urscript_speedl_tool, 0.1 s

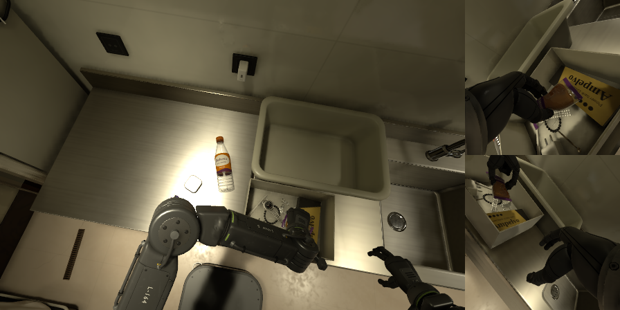R 448 694 -56, 0 100 0, -10 0 100, 58, tips 13 4 104, 20 74 105, 5 74 105, -9 34 55, -18 32 50. L 234 735 69, -2 100 0, -47 -1 -88, 20, tips 13 -21 104, 20 -55 105, 5 -54 105, -8 -34 54, -18 -33 48. Base. Camera 1666, 4 92 38, 100 -5 0

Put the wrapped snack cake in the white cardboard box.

speedl(in_tool([0.000, 0.000, 0.000, 0.00, 0.00, 0.00]), a=5) # right
rq_move(70) # right
set_thumb([0.000, 0.000, 0.000]) # right
set_index([0.000, 0.000, 0.000]) # right
set_middle([0.000, 0.000, 0.000]) # right
set_ring([0.000, 0.000, 0.000]) # right
set_little([0.000, 0.000, 0.000]) # right
speedl(in_tool([0.145, -0.025, 0.137, -0.01, 0.01, 0.56]), a=5) # left
rq_move(202) # left
set_thumb([0.000, 0.000, 0.000]) # left
set_index([0.000, 0.000, 0.000]) # left
set_middle([0.000, 0.000, 0.000]) # left
set_ring([0.000, 0.000, 0.000]) # left
set_little([0.000, 0.000, 0.000]) # left
set_base([0.000, 0.000, 0.00])
